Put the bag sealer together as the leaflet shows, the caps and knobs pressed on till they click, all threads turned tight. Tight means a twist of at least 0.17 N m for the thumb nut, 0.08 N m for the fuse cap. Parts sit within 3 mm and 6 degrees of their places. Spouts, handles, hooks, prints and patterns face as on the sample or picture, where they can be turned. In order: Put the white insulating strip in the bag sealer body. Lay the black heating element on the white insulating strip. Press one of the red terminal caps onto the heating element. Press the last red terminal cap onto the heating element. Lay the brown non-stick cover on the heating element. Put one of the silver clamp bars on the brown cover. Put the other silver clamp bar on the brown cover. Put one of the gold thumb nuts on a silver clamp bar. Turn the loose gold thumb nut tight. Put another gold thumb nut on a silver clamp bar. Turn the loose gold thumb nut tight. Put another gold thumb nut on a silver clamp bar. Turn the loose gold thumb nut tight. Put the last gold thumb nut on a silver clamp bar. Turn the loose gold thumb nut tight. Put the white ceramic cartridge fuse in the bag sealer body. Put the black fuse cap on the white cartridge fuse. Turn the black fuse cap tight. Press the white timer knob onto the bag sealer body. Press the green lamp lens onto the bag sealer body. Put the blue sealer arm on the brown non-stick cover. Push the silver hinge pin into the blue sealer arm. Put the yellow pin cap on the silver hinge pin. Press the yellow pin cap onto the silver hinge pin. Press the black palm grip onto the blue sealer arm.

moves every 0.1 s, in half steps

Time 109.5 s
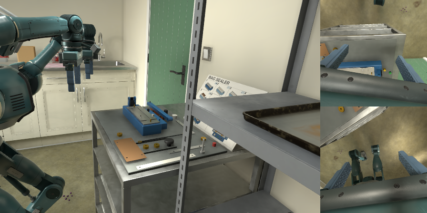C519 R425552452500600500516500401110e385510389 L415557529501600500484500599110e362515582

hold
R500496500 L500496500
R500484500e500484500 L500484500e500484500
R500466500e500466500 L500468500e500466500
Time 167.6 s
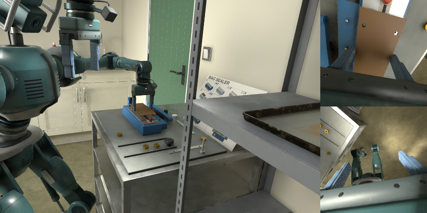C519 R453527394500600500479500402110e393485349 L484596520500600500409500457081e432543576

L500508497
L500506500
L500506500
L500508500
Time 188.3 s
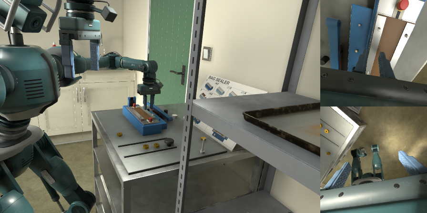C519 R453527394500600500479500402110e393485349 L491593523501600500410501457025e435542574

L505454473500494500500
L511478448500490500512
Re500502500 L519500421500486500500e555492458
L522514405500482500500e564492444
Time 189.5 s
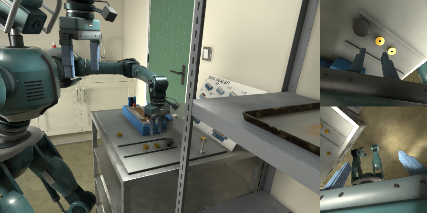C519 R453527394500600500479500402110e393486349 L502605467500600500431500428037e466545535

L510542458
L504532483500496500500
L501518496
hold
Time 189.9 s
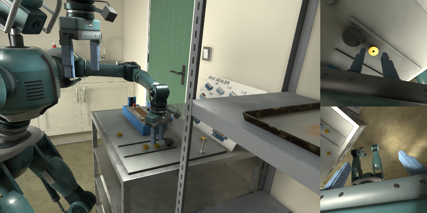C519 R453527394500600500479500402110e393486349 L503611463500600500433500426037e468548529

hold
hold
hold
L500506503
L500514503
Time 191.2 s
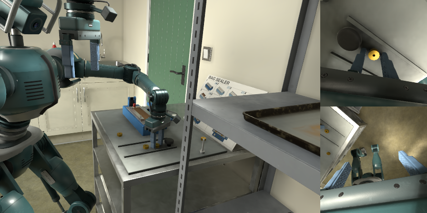C519 R453527394500600500479500402110e393486349 L503616463500600499433500426030e468551529

hold
hold
hold
hold
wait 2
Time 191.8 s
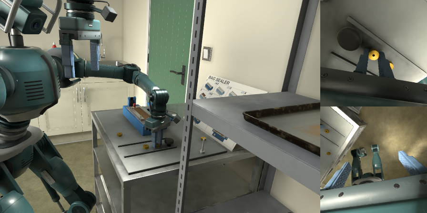C519 R453527394500600500479500402110e393486349 L503616463500600499433500426022e468551529

L500494500
L500488500
L500484500
L500486500500496500500
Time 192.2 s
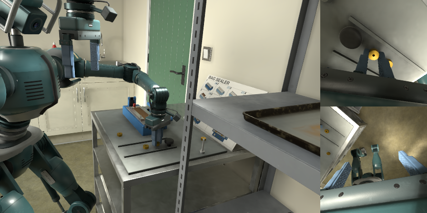C519 R453527394500600500479500402110e393486349 L503613463500600499433500426022e468550530

L500490500500474500500
L500496500500446500500
L500500500500426500500
L500502500500414500500
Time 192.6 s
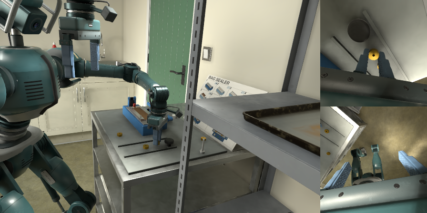C519 R453527394500600500479500402110e393486349 L503613463500600499470499404022e468550530

L500500500500408500500e499498502
L500500500500408500500
L500500500501406498500
L500500500501408498500
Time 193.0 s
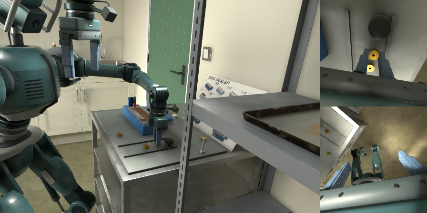C519 R453527394500600500479500402110e393485349 L503613463501600500539499408022e468550530

L500500500500418500500
L500498500500434500500
L500492503500460500500
L499482507500482500500
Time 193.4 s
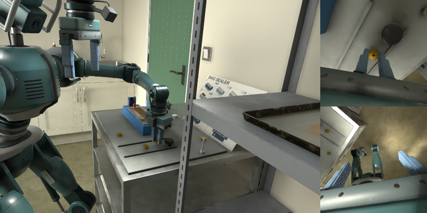C519 R453527394500600500479500402110e393485349 L503611463501600500572499430022e468550530

L497474521500486500500
L494466534500482500500
L493462547500474500500
L492458554500468500500
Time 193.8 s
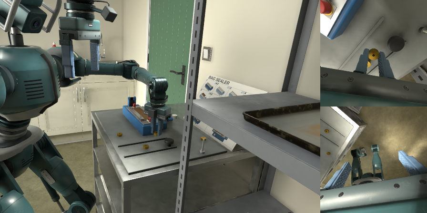C519 R453527394500600500479500402110e393485349 L502604472501600500582499443022e466547536

L490458560500466500500
L492460562499466502500
L492462562499466502500e474478551
L492462562500466500500
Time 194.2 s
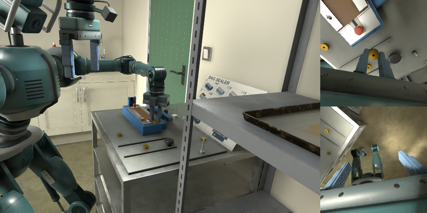C519 R453527394500600500479500402110e393485349 L501595485501600499594499466022e460543548

L490464563502464501500
L492466562502464501500
L492468562500466500500
L492472562500466500500
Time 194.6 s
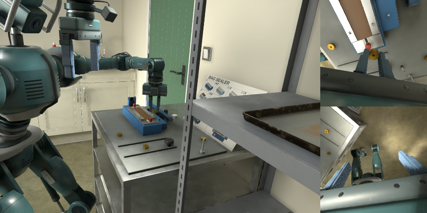C519 R453527394500600500479500402110e393485349 L499588499501600500600499492022e453541557

L492482562500466500500
L491492559500466500500
L493512547502474501500
L495528533502480501500
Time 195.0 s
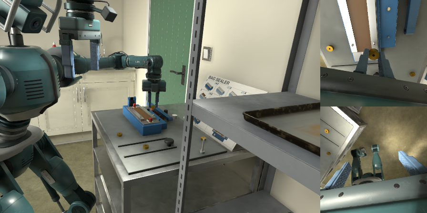C519 R453527394500600500479500402110e393485349 L497588510500600500599500514022e446541565

L498534517
L499526507
L500516503
hold
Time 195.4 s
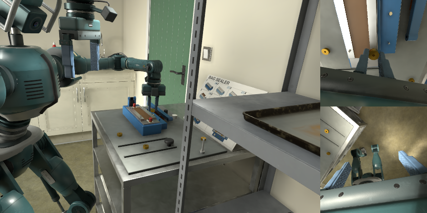C519 R453527394500600500479500402110e393485349 L497593512500600500599500517022e445542566

hold
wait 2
L500502497500498500500
L500506497
L500508500499498502500
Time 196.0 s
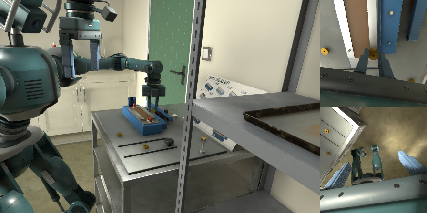C519 R453527394500600500479500402110e393485349 L497594511500600500598500518022e445543566

L500508500
L500508500
L500508500
L500512500
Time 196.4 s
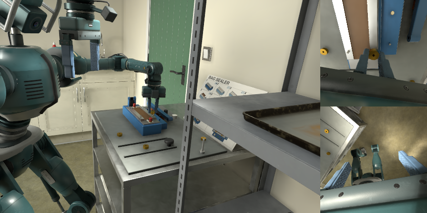C519 R453527394500600500479500402110e393485349 L497596511500600500598500518022e445543566

L500514500
L500510500
hold
hold
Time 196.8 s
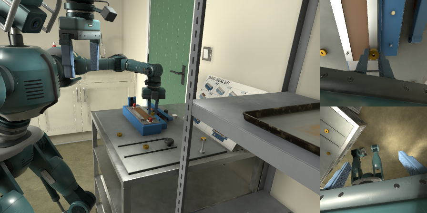C519 R453527394500600500479500402110e393485349 L497597511500600500598500518022e445544566

L500502500498522499500
L500502500498548499500
L501502498500574500500
L501502498500596500500e503492500
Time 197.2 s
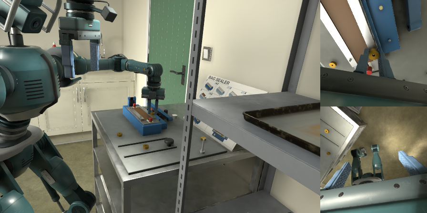C519 R453527394500600500479500402110e393485349 L497597511500600500598500478022e445544566

L501502498498606499500
L500502500498608499500
L500502500499608502500
L501502498499608502500
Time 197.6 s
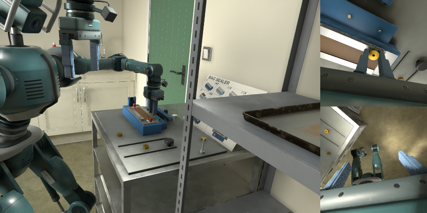C519 R453527394500600500479500402110e393485349 L497597511499600500552500415022e445543566

L501502498498606499500
L501502498498608499500
L500502500497606500500
L500502500499608502500e502492501
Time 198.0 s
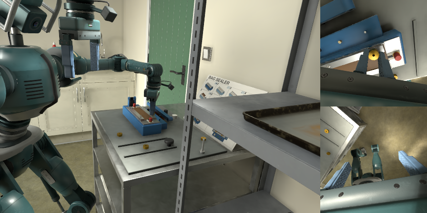C519 R453527394500600500479500402110e393485349 L497597511500600500476500403022e445544566

L500500500499608502500
L500500500499608502500
L500500500499606502500
L500500500499606502500
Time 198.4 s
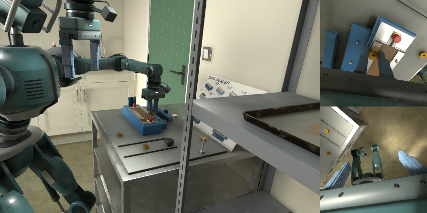C519 R453527394500600500479500402110e393485349 L497597511500600500414500449022e445543566

L500500500499606502500
L500500500497606503500
L500500500497608503500
L500500500499608502500e502492501
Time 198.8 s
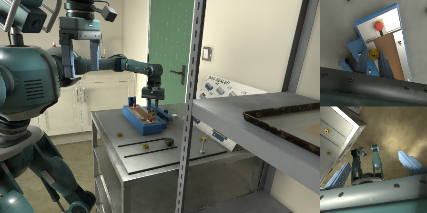C519 R453527394500600500479500402110e393485349 L497597511500600500403500526022e445544566

L500500500499606502500
L500500500499606502500
L500500500499606502500
L500500500500608500500
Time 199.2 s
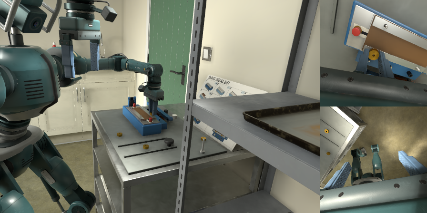C519 R453527394500600500479500402110e393485349 L497597511500600500450500587022e445543566

L500500500500606500500
L500500500497608500500
L500498500497606500500
L500498500498604499500e500492503
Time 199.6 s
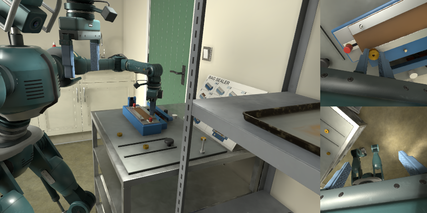C519 R453527394500600500479500402110e393485349 L497597511500600500527500596022e445544566

L500498500500586500500
L500498500500562500500
L500498500500532500500
L500498500499510502500
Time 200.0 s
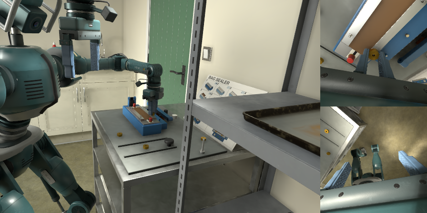C519 R453527394500600500479500402110e393485349 L497597511500600500561500579022e445543566

hold
hold
L500498500500476500510
L500498500500450500509
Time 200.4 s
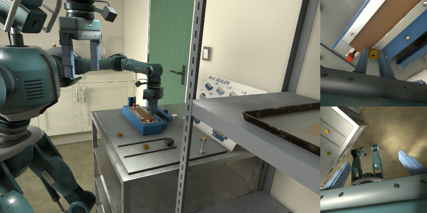C519 R453527394500600500479500402110e393485349 L497597511500600500551500586028e445543566

L500500500500422500500
L500502500500400500500
L500502500500390500500
L500500500500390500500
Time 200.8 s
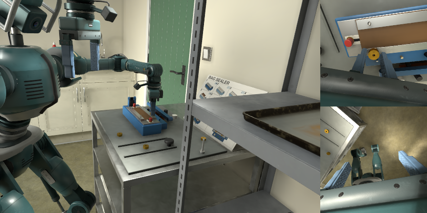C519 R453527394500600500479500402110e393485349 L497597511500600500481500598031e445544566

L500500500502388501500e502494501
L500500500502388501500
L498500499501388498500
L498500499501388498500
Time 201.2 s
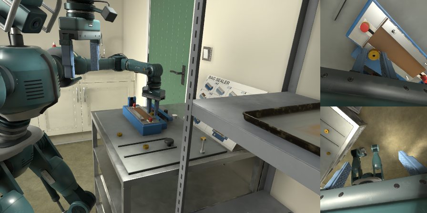C519 R453527394500600500479500402110e393485349 L497597511500600500414500552031e445543566

L499500502500388500500
L500500500500388500500
L500500500500388500500
L500500500500388500500e502492501
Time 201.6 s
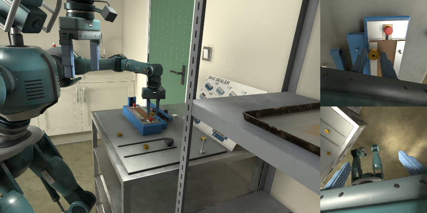C519 R453527394500600500479500402110e393485349 L497597511499600500404499472031e445544566

L500500500500388500500
L500498500501386498500
L500500500502386501500
L500500500502388501500
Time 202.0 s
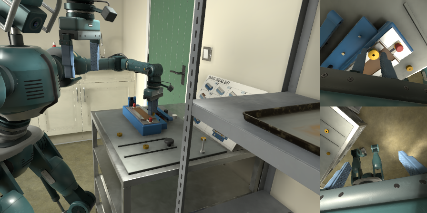C519 R453527394500600500479500402110e393485349 L497597511499600499458499409031e445543566

L500500500500390500500
L500500500501390498500
L500500500501388498500
L500500500500388500500e503494500
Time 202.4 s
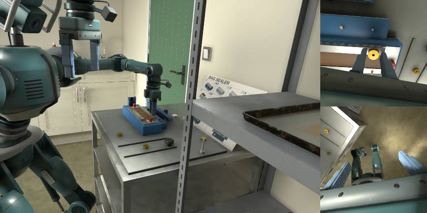C519 R453527394500600500479500402110e393485349 L497597511500600499538499407031e445544566

L500500500500388500500
L500500500500388500500
L500500500502388501500
L500500500502386501500
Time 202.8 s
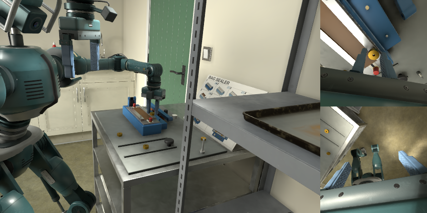C519 R453527394500600500479500402110e393486349 L497597511500600499594500466031e445544567

L500500500500388500500
L500500500501392498500e499498502
L500500500501412498500
L501500498500440500488
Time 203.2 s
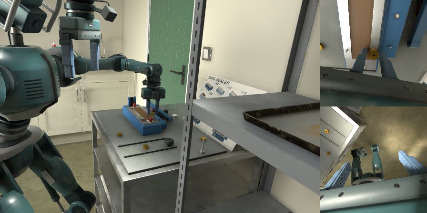C519 R453527394500600500479500402110e393485349 L497597511501600500593499536031e445543567

L500500500499488502500
L500500500500536500500
L500500500500576500500
L500500500500600500500e502492501
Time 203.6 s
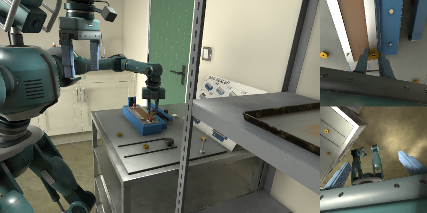C519 R453527394500600500479500402110e393485349 L497597511500600499600500503024e445544566

L500500500500610500493
L500500500500612500500
L500500500499612502504
L500500500499612502500
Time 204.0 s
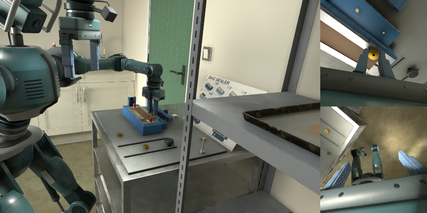C519 R453527394500600500479500402110e393485349 L497597511500600499570500428024e445543566

L500500500500612500500
L500500500500612500500
L500500500500612500500
L500500500497614500500e502494501
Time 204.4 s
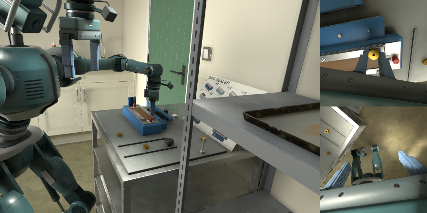C519 R453527394500600500479500402110e393485349 L497597511500600500493500400024e445544566

L500500500497612500500
L500500500500612500500
L500500500500614500500
L501500498499612502500
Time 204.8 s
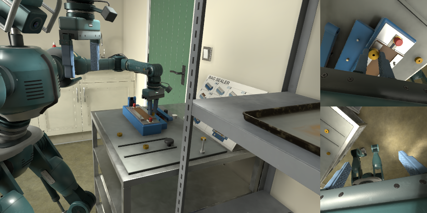C519 R453527394500600500479500402110e393486349 L497597512500600500422500438023e445544566

L501500498499612502500
L500500500497612500500e499496502
L500500500498612499500
L500500500500612500500
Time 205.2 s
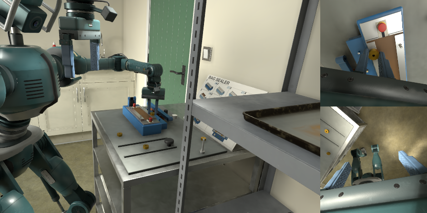C519 R453527394500600500479500402110e393485349 L497597511500600500401500516022e445543566

L500500500500612500500
L500500500499612502500
L500500500499612502500
Re500502500 L500500500500612500500e500494500
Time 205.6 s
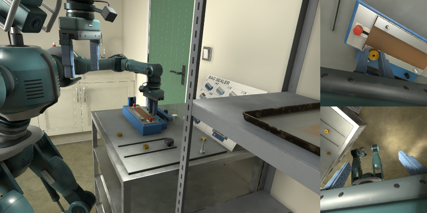C519 R453527394500600500479500402110e393485349 L497597511500600500446500584022e445544566

L500500500500612500500
L500500500500614500500
L500500500499612502500
L500500500499608502500
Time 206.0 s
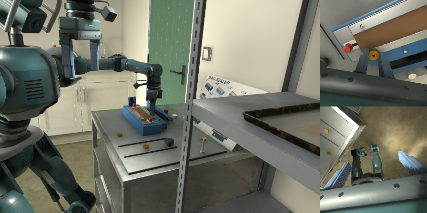C519 R453527394500600500479500402110e393485349 L497597511500600500526500597022e445544566

L501500498499590502500
L501500498498564499500
L501500498498534499500
L501500498500512500500
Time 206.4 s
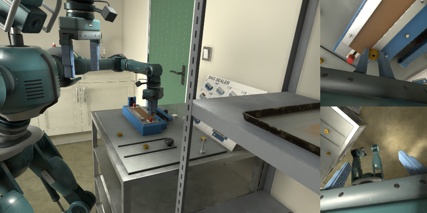C519 R453527394500600500479500402110e393485349 L497597511500600500561500579022e445544566

hold
hold
L501500498500476500510e500490503
L501500498500448500509
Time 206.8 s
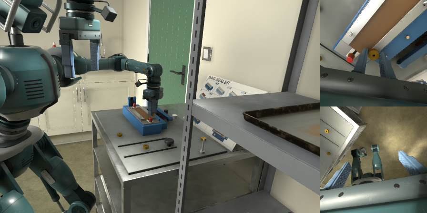C519 R453527394500600500479500402110e393485349 L497597511500600500552500585031e445543566

L500500500500420500500
L499500502500400500500
L499500502500390500500
L500500500500388500500
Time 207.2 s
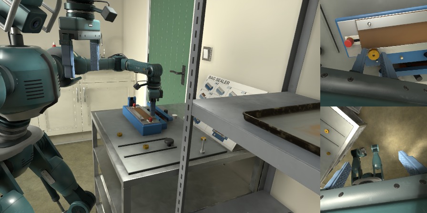C519 R453527394500600500479500402110e393485349 L497597511500600500481500598031e445543566

L500500500501388498500
L500500500501388498500
L500500500500390500500e503494500
L500500500500390500500
